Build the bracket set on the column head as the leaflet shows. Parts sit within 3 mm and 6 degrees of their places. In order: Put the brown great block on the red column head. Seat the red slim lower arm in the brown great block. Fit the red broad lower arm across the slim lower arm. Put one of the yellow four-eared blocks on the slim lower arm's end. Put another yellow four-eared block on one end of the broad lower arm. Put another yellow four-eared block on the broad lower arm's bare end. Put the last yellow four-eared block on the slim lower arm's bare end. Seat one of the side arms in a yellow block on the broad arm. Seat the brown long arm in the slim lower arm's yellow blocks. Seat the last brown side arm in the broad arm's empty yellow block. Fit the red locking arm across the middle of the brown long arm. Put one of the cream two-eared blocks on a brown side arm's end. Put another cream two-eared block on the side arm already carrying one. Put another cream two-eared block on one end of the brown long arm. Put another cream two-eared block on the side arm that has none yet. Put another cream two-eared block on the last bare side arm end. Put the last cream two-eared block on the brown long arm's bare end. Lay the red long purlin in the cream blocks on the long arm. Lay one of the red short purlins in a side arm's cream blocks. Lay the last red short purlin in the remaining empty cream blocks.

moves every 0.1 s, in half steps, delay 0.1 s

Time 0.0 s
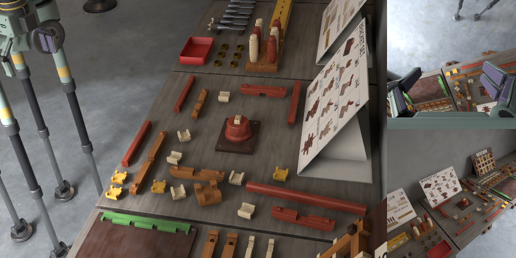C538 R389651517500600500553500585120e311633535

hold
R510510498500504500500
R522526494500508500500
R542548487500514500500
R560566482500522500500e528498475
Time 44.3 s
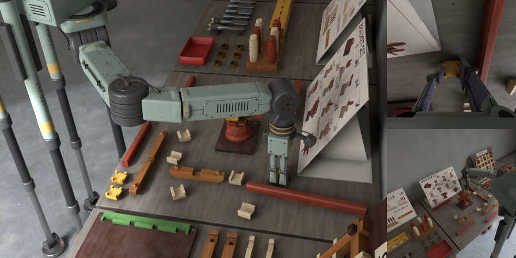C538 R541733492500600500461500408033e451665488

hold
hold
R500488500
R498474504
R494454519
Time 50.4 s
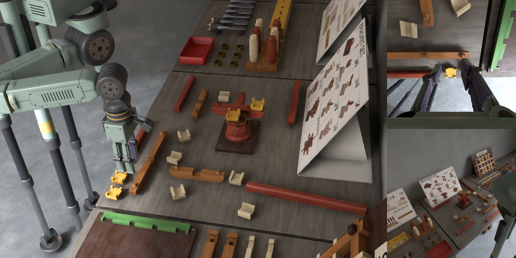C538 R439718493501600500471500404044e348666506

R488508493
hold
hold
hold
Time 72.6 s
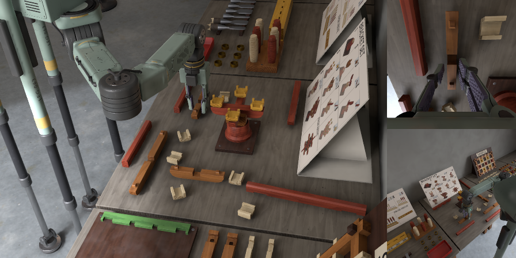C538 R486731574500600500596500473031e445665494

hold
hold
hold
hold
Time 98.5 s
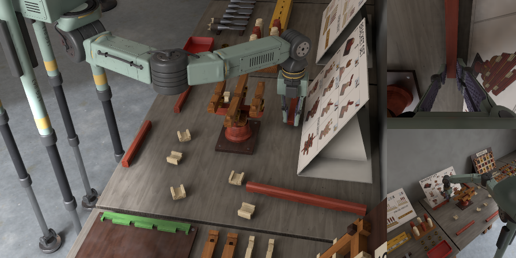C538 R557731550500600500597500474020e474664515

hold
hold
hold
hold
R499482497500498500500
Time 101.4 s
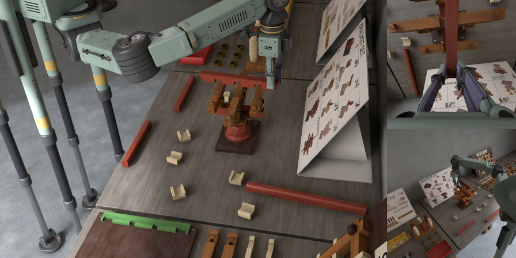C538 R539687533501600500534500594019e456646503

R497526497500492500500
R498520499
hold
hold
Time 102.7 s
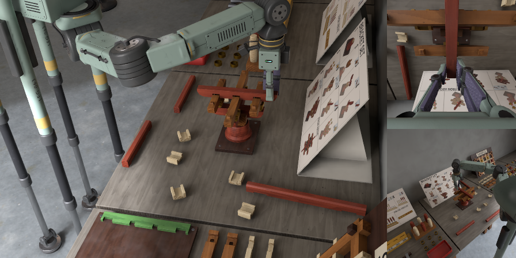C538 R538696532500600500526500597019e454648501

R498514499
R500514500
R500510500
hold
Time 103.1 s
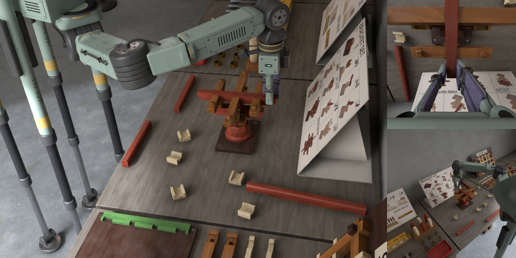C538 R538699532500600500526500596019e454649501

hold
R500500500500500500510
hold
hold
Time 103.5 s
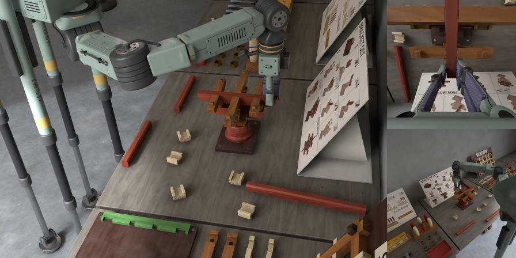C538 R538699532500600500526500596021e454649501

hold
R500496500
R498480499
R493464501500504500516
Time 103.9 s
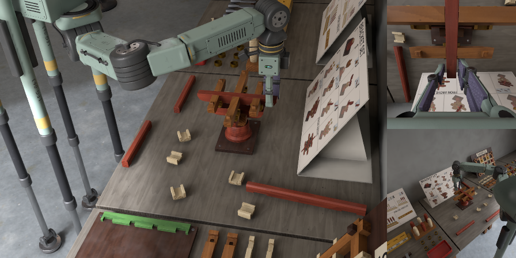C538 R538699532500600500526500596029e454649501

R474462504500514500500
R454468507500524500500
R434480507500532500500
R425490508500536500500
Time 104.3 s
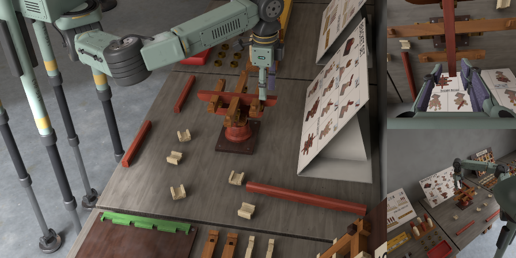C538 R533692533500600500535500594045e450645500

R422496510502538501500
R422498510501538503500
R417498511501540503500
R420498510501540503500
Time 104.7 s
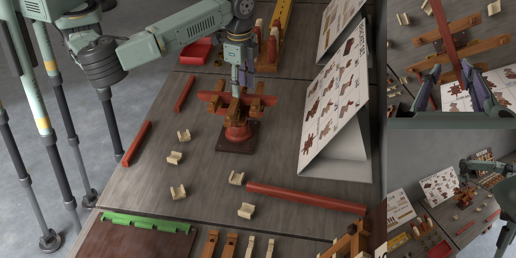C538 R515691535501600500562500578045e433642493

R420498510501540503500
R422498510502538501500
R420498510502538501500
R420498510501540503500
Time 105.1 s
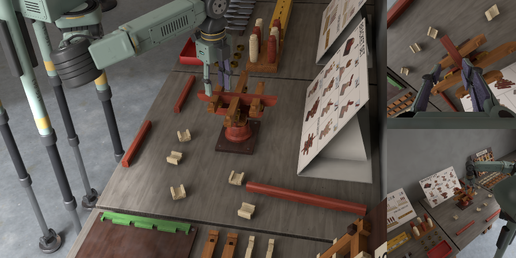C538 R498690537501600500582499557045e418639491

R420498510499540502500
R422504510499538502500
R432524508502534501500e433494504
R448548506502526501500
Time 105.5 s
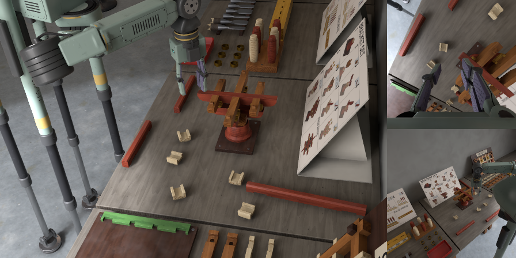C538 R483690539500600499594500535045e406636491

R468580504501516503500
R486600503
R496608500
R500598500
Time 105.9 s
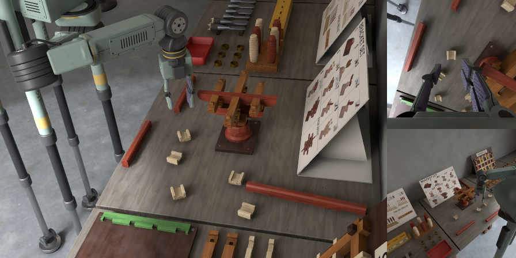C538 R475708540499600500597501523045e401643489

R499574502
R500548500
R500524500
hold
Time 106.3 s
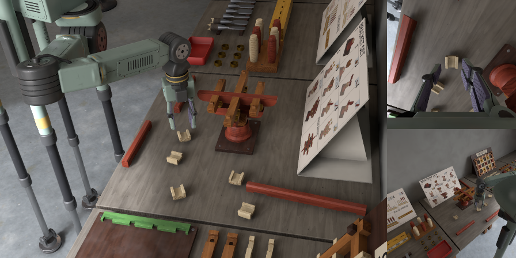C538 R475722540499600500597501523045e402648488

R500500500
hold
R500502500
R500512500
R499526497
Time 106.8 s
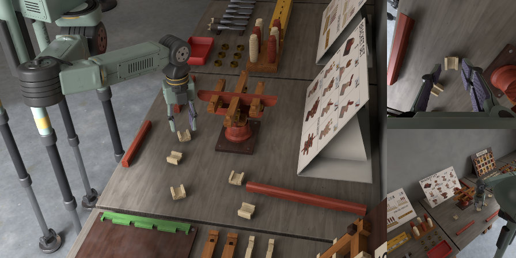C538 R475723540500600500597500523045e402648488

R499536497
R500538500
R499530502
R500522500
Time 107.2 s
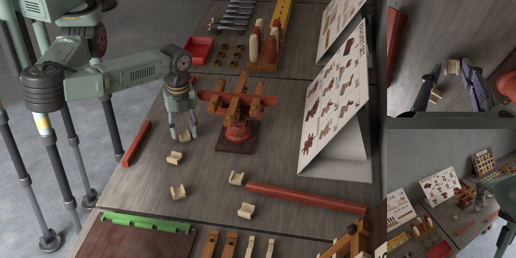C538 R475731539499600500597501523045e404652487

R500510500
hold
R500500500
R500500500500502500460
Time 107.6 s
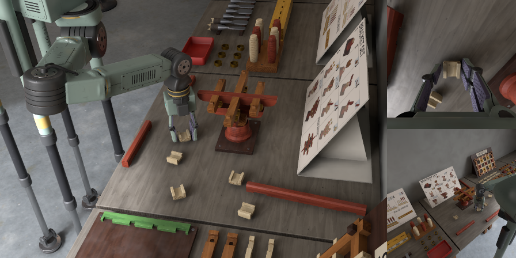C538 R475733539500600500597500523045e404653487

R500500500500502500460
R500500500500500500460
R500500500500500500462
hold
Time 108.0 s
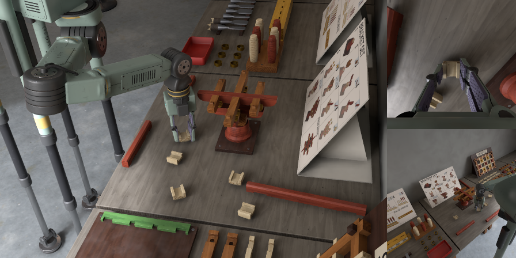C538 R475733539500600500598500522033e404653487

hold
hold
hold
R500480500
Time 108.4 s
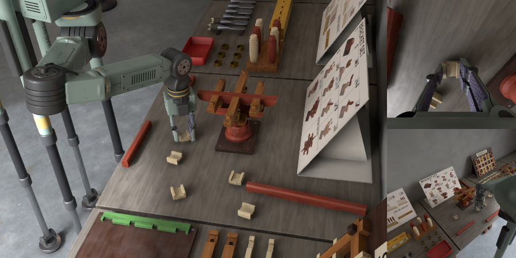C538 R475733539500600500598500522033e404653487

R500456500
R500428500
R500408500
R501398498
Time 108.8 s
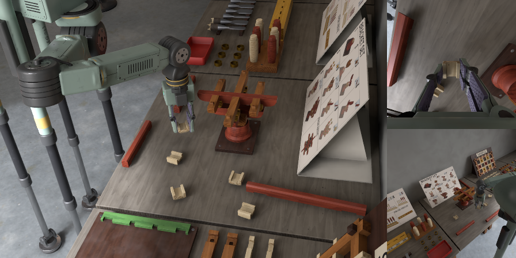C538 R475721539500600500598500522033e402649488

R502398501
R509398504500504500500
R520404510500508500500
R541424522502518501500e552474506
